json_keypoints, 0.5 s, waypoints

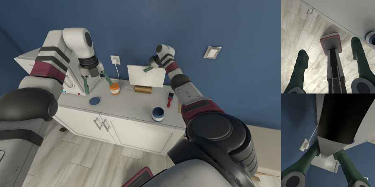R 638 -437 1084, 58 34 -74, -65 74 -17, 11. L 525 -67 1167, 0 0 -100, 0 -100 0, 100. Camera 119 -46 1475, 59 -38 -71, -55 -84 0
{"right": {"points": [568.7, -478.2, 1173.1, 648.5, -448.4, 1087.1, 628.1, -425.3, 1081.8]}, "left": {"points": [524.6, -67.5, 1287.4, 524.5, -127.3, 1167.4, 524.5, -7.3, 1167.5]}}

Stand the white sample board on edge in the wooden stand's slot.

{"right": {"points": [567.7, -476.0, 1166.9, 644.2, -443.1, 1080.0, 631.2, -428.3, 1076.4]}, "left": {"points": [523.3, -66.5, 1288.1, 523.3, -126.5, 1168.1, 523.3, -6.5, 1168.1]}}
